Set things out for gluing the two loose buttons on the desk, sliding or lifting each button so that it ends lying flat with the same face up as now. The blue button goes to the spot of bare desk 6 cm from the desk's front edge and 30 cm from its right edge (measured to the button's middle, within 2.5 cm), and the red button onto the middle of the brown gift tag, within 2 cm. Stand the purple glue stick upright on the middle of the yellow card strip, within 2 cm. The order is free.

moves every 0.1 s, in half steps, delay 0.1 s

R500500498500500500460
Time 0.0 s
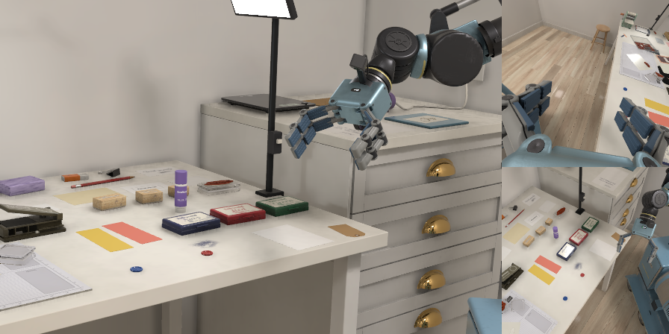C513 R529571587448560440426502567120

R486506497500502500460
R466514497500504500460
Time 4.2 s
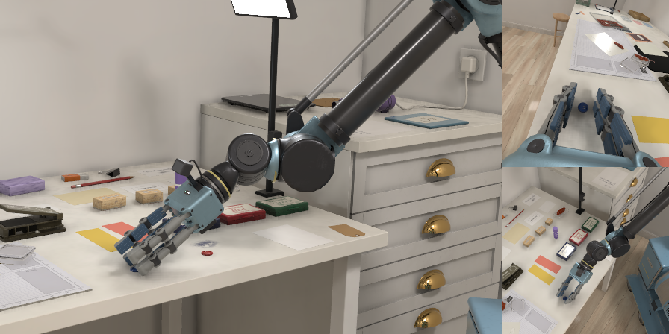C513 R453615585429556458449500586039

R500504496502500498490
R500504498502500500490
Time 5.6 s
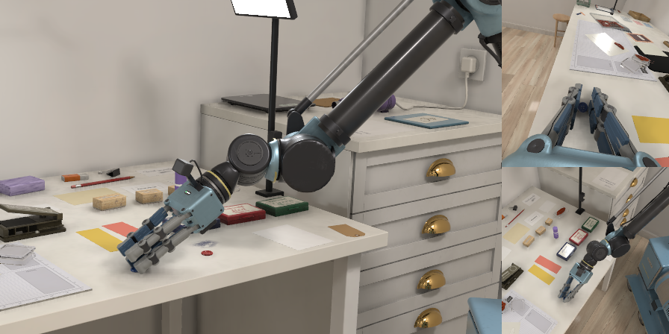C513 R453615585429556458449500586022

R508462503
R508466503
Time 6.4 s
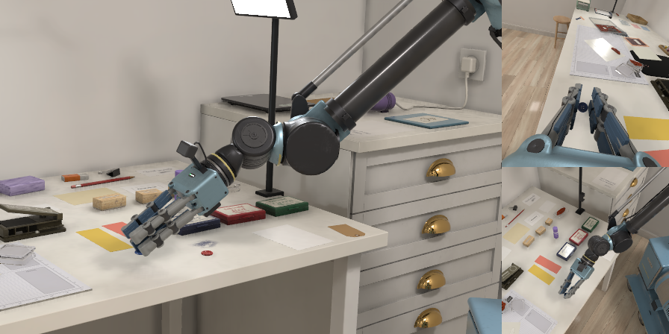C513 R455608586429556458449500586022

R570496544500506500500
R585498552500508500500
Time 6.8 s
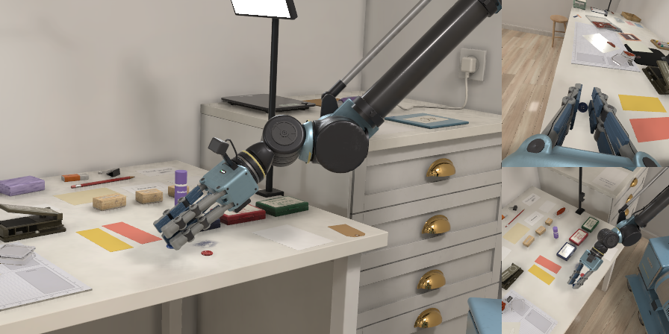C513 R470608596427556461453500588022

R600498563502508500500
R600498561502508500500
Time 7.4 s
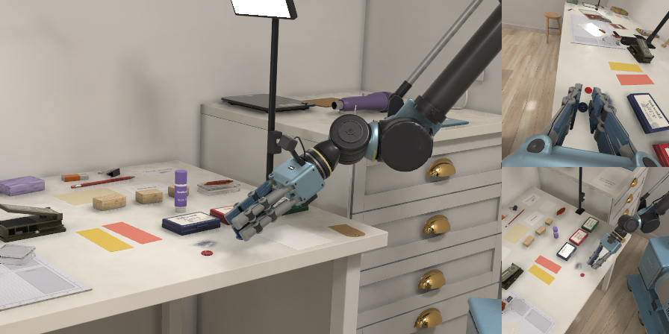C513 R499609614424555467460500592022

R511534505
R504526500
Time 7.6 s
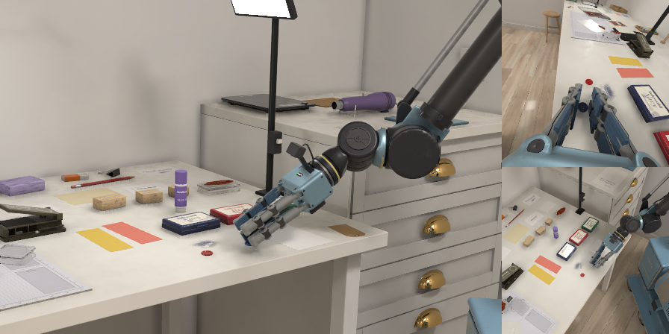C513 R502613616424555467460500592022

R500514498
hold
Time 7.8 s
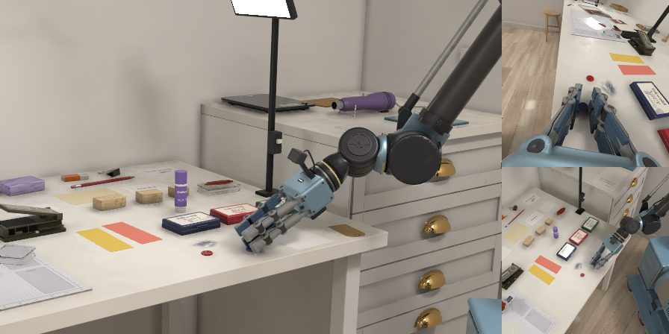C513 R502615616424555467461500592022

R498502498
hold
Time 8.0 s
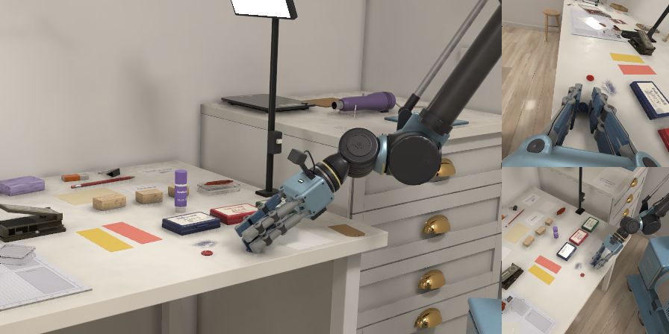C513 R502615616424556467461500592022

hold
R498502498502500500519
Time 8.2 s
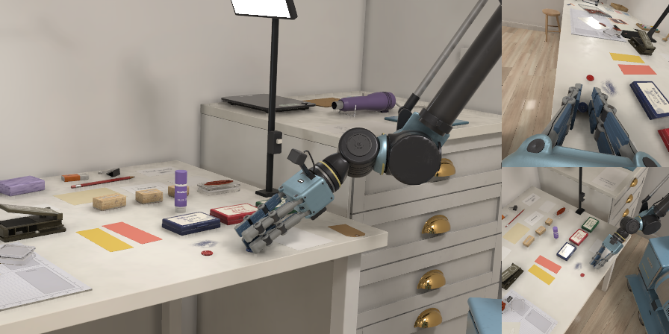C513 R502615616424556467461500592022

hold
hold
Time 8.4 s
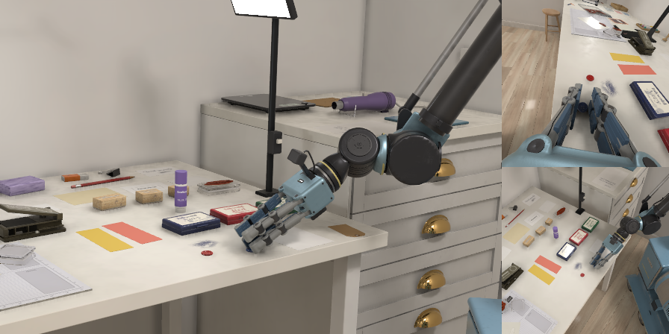C513 R502615616424556467461500592026

hold
hold
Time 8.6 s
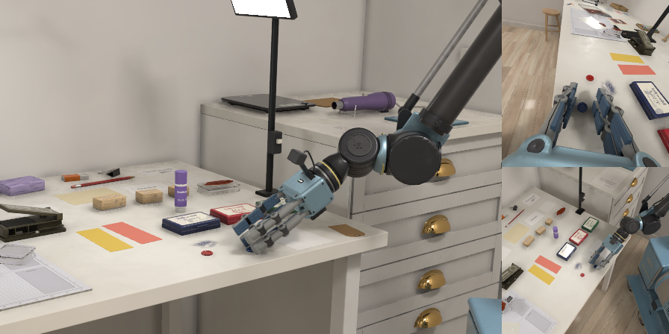C513 R502616616424556467461500592040

hold
hold
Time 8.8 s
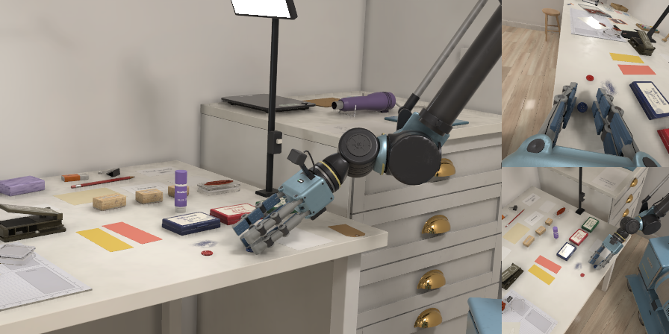C513 R502616616424556467461500592040

hold
R498484496500500500519
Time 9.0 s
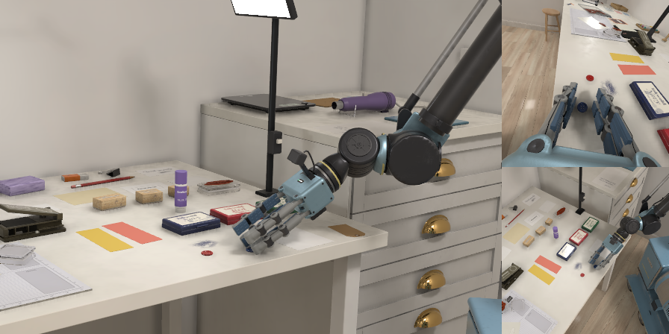C513 R502616616424556467461500592040

R496462496
R485440491
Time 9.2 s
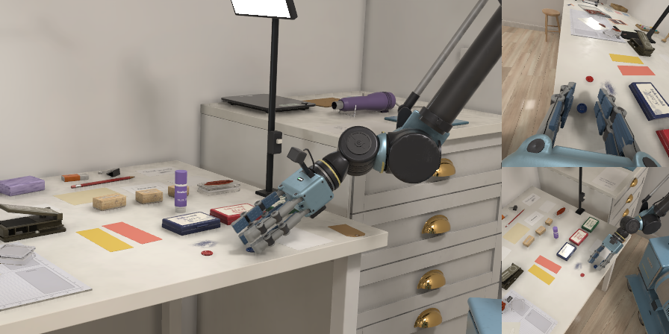C513 R501614616424556467460500592055

R468432485500500498500
R447450475502498496500
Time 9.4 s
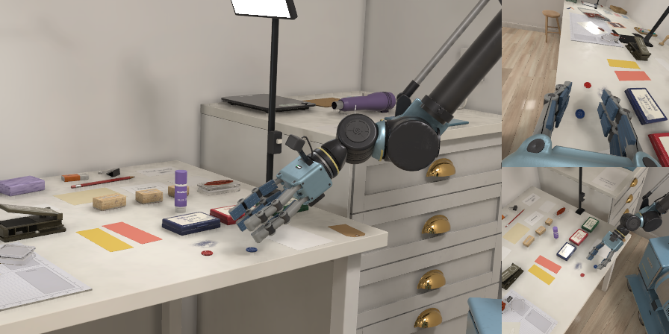C513 R500607615424556467460500592060

R433476470502496496500
R435502474502496496500
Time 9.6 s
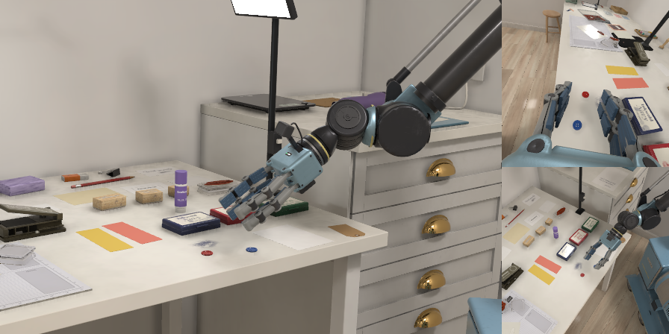C513 R494603612425558467460500591060

R452516480502496498500
R469524487
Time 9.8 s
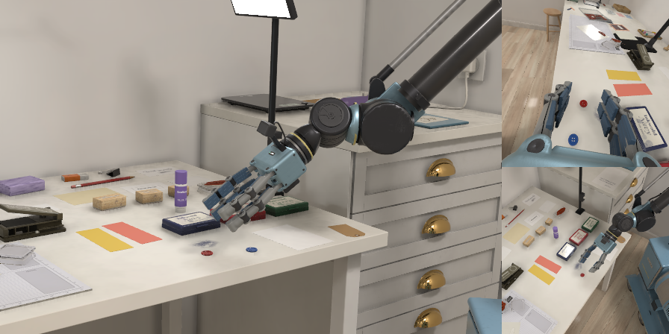C513 R488603610427559466458500591060

R477528490
R487518495
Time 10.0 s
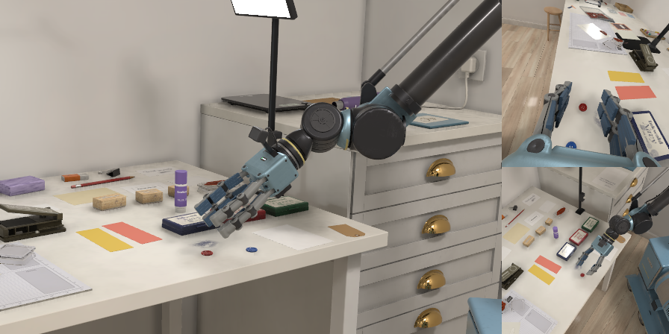C513 R485606609427559466458500591060

R496508496
R502500498500500498500
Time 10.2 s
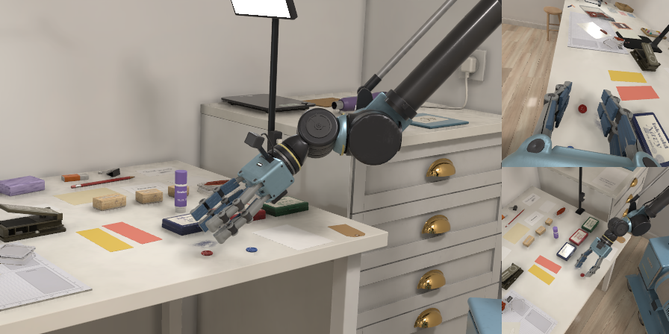C513 R484608609427559466458500591060

hold
hold
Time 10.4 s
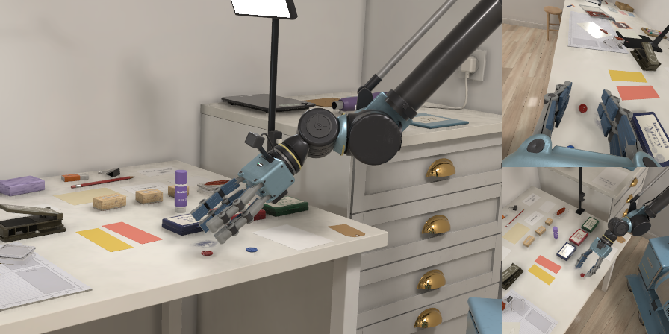C513 R484608609427559466458500591060

R494514499500500500481
R488528499
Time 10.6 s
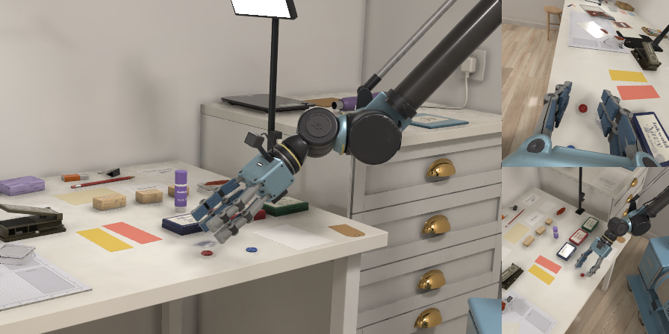C513 R484608609427560466458500591060

R486534497
R494528497
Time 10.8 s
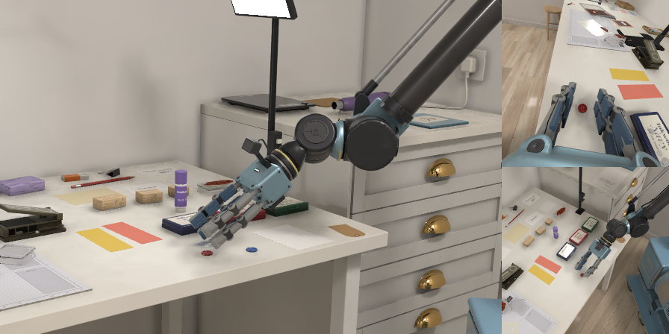C513 R482611609427559466458500591041

R498522498
R500516498
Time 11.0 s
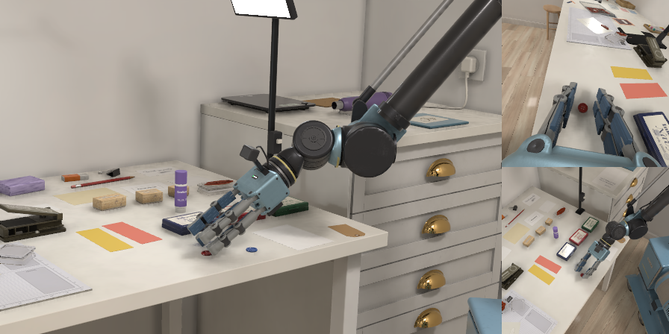C513 R482614609427559466458500591041

R500508498
hold
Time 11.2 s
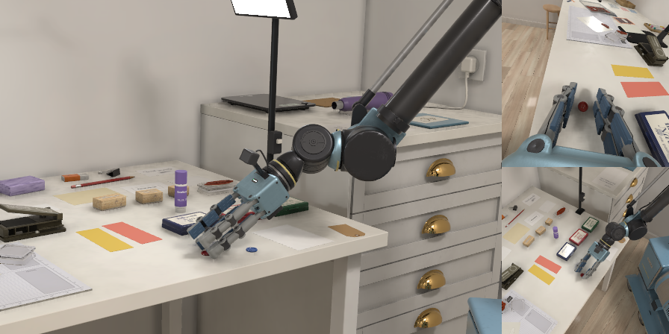C513 R482615609427559466458500591041

hold
R500504498502500500490
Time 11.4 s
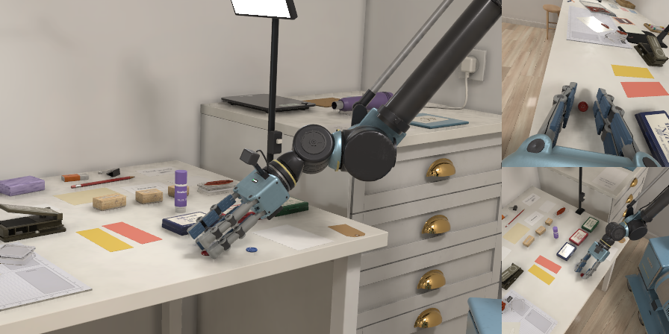C513 R482615609427559466458500591041

R500504498502500500490
R500504498502500498490
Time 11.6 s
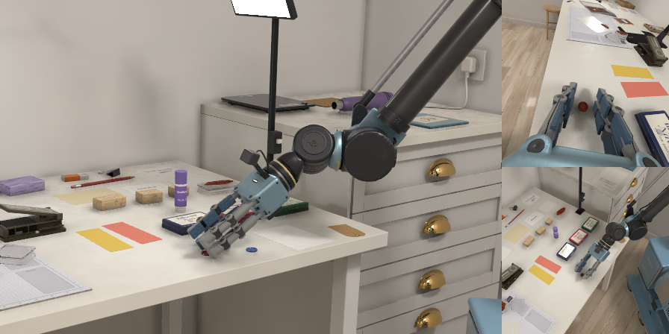C513 R482615609427559466458500591038

R498504500502500498486
hold
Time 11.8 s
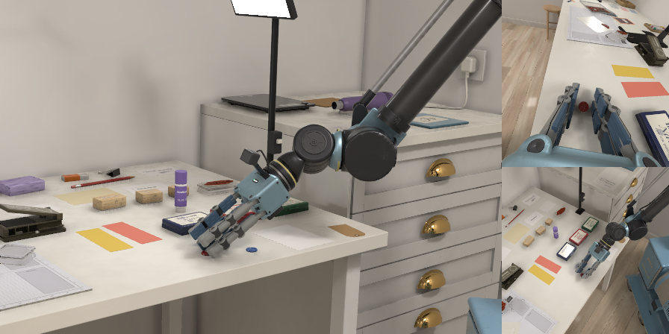C513 R482615609427559466458500591029

hold
R500494498
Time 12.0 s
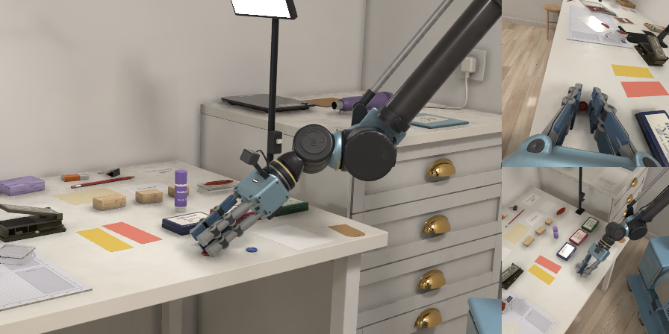C513 R482615609427559466458500591022

R500478498
R504464500
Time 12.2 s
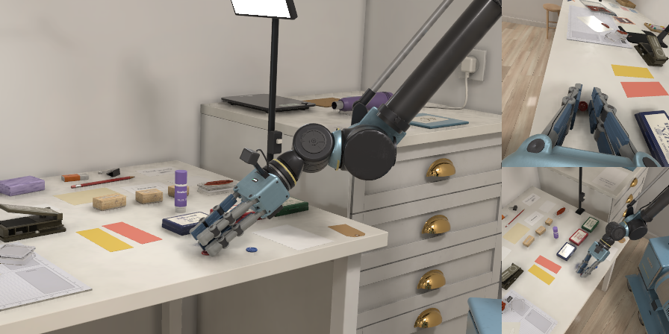C513 R482615609427560466458500591022

R510460503
R509470505
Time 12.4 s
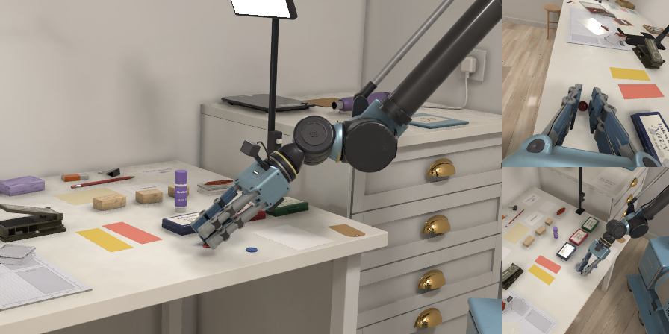C513 R483611609427560466457500591022

R504484502
R500496498
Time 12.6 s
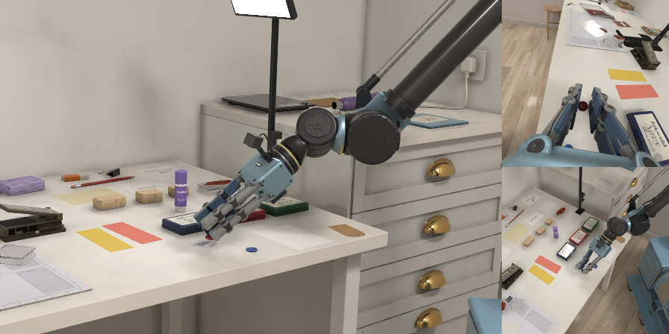C513 R483608610427560466458500591022

hold
hold
R519500510500504500500
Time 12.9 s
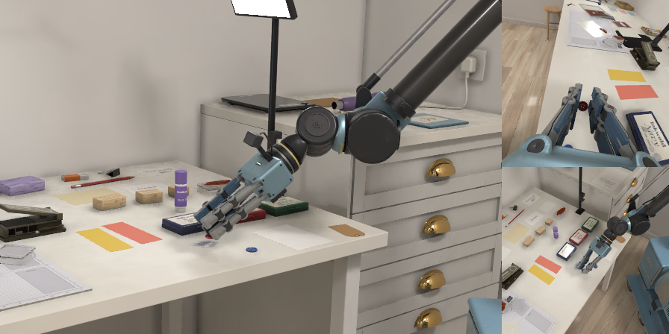C513 R484608610427560466458500591021

R542500524500506500500
R570498540500510502500
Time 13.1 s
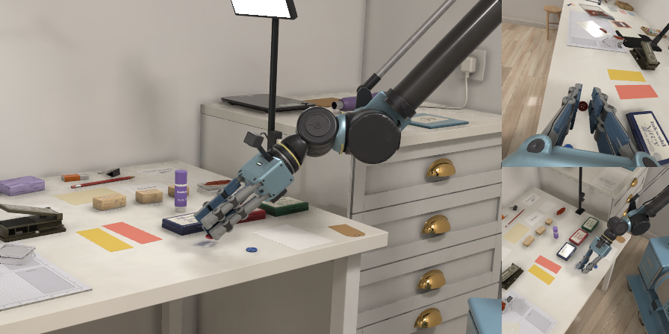C513 R484608611427560467458500591021

R583498549500512500500
R596498555500514500500
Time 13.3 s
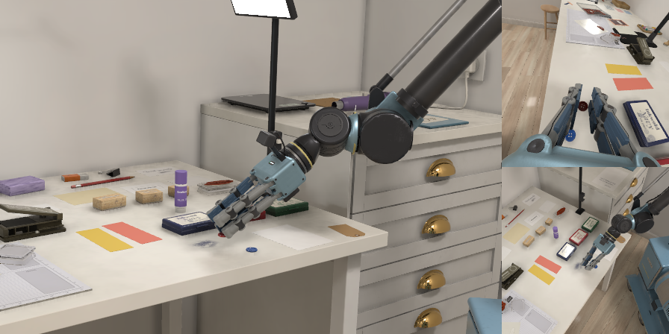C513 R491608615426559469461500592021

R598500557500514500500
R600500559500516500500
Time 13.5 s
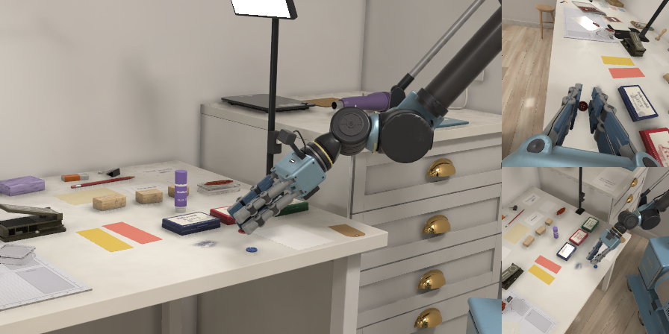C513 R501608620424559472465500594021

R600500559500516498500
R600498559502516498500
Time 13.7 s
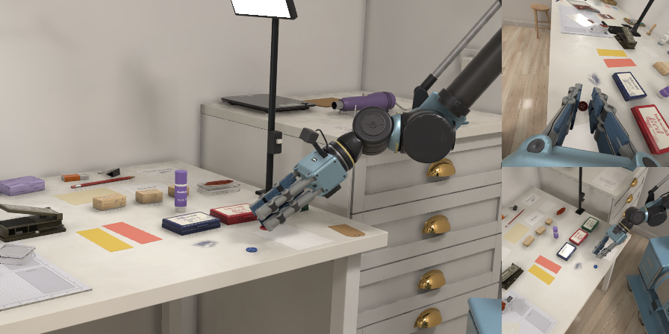C513 R511608627423559476470500595021

R600498559502514500500
R600498559502514500500
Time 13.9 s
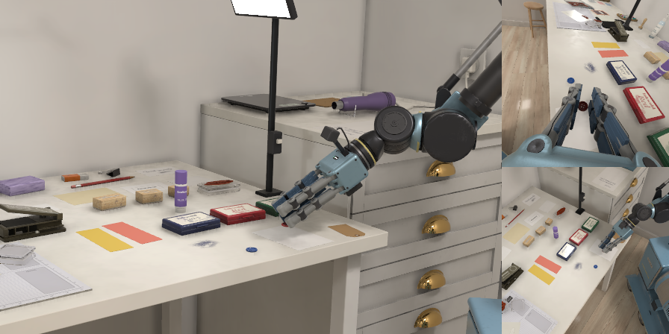C513 R521608633422559480475500597021

R598500557500516500500
R593506554500514498500
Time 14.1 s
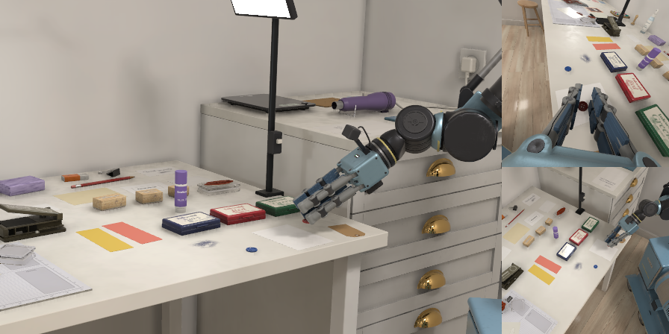C513 R531607639421559483479500598021

R583516549502512498500
R557526533
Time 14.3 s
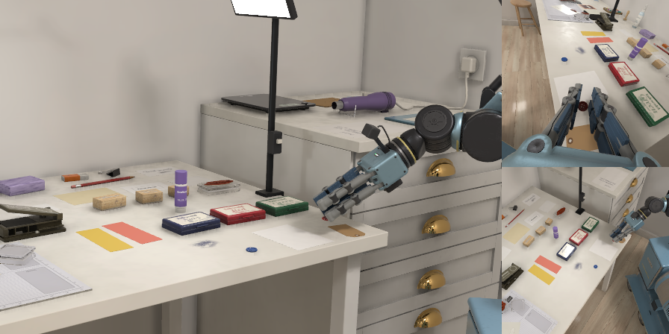C513 R541608645420559487484501599021

R532534517502504500500
R509530505
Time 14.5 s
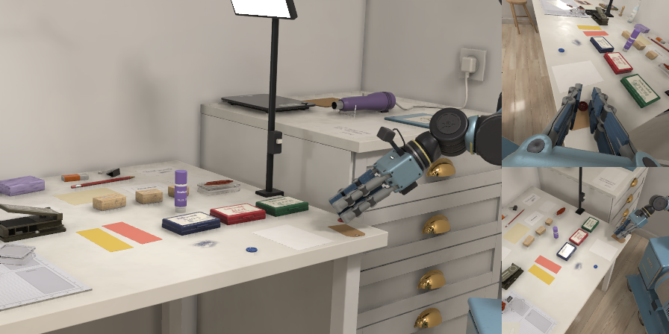C513 R548610649420559489487500599021

R502522500
R500512496
